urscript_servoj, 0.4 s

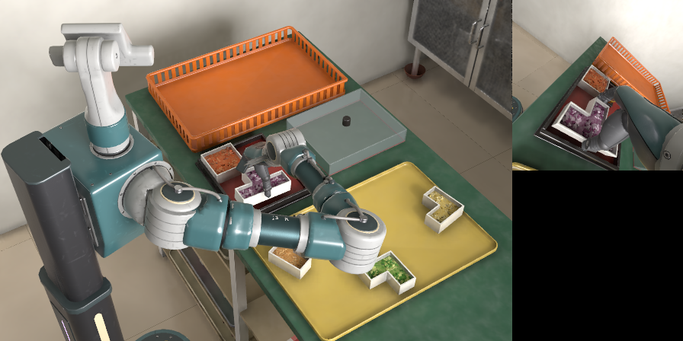R joints 74 45 -91 118 77 -47 -6, 421 12 69, 0 1 -100, 21 98 1, 85, tips 15 -2 125, 24 98 126, 6 98 125, -10 43 56, -22 41 51. Torso joints 632. Base. Camera -368 -899 1338, 46 53 -72, 74 -67 -2
servoj([1.2855, 0.7921, -1.5896, 2.0615, 1.3507, -0.8160, -0.1055])
rq_move(30)
set_thumb([0.015, -0.002, 0.125])
set_index([0.024, 0.098, 0.126])
set_middle([0.006, 0.098, 0.125])
set_ring([-0.010, 0.043, 0.056])
set_little([-0.022, 0.041, 0.051])
set_torso([0.632])
set_base([0.000, 0.000, 0.0000])

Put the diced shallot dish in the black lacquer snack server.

servoj([1.2831, 0.7884, -1.5921, 2.0663, 1.3277, -0.8161, -0.0918])
rq_move(70)
set_thumb([0.016, 0.039, 0.122])
set_index([0.023, 0.081, 0.128])
set_middle([0.006, 0.077, 0.124])
set_ring([-0.010, 0.042, 0.057])
set_little([-0.021, 0.041, 0.051])
